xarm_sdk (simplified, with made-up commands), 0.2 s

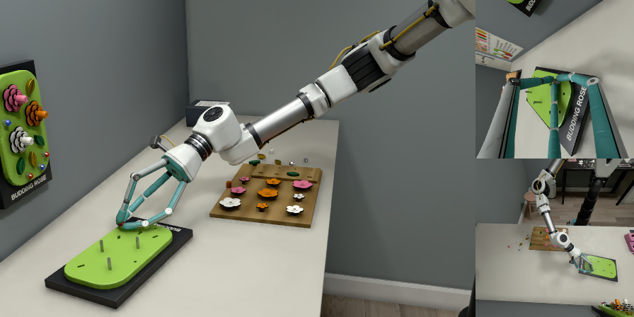R 681 -73 826, 47 73 -50, -27 -42 -87, 8, tips 0 -8 198, 10 4 199, -10 5 199. Base. Camera 243 655 1260, 25 -90 -35, -96 -27 -1
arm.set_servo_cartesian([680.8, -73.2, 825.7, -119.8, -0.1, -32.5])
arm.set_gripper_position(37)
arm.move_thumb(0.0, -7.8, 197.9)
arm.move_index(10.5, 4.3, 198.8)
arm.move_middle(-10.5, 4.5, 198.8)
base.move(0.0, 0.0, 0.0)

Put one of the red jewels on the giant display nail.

arm.set_servo_cartesian([681.1, -71.8, 823.2, -119.8, -0.1, -32.5])
arm.set_gripper_position(0)
arm.move_thumb(0.0, -6.4, 197.2)
arm.move_index(2.0, 1.6, 196.0)
arm.move_middle(-1.6, 3.1, 195.8)
base.move(0.1, -0.1, 0.0)
